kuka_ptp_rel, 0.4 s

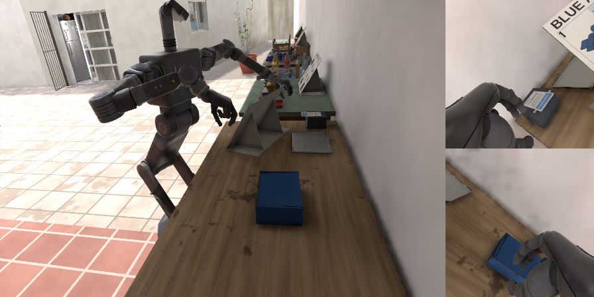R joints 72 66 -62 120 70 -65 28, 458 -229 290, 9 4 -100, 90 43 9, 24, tips 15 27 125, 24 66 125, 6 66 125, -10 40 66, -22 39 60. L joints 68 105 -105 82 17 35 65, 336 625 166, 45 -10 -89, -87 18 -46, 37, tips 15 -21 125, 24 -73 126, 6 -73 126, -10 -40 66, -21 -39 60. Torso joints 344. Base. Camera 1074 -1073 664, -55 72 -42, 82 57 -8

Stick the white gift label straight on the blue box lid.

R: PTP_REL {A1 0.02, A2 -0.03, A3 -0.01, A4 0.02, A5 -0.03, A6 -0.04, A7 0.05}
R: GRIP(23.9)
L: PTP_REL {A1 4.83, A2 -11.92, A3 -15.73, A4 -9.70, A5 25.84, A6 14.43, A7 -20.85}
L: GRIP(37.6)
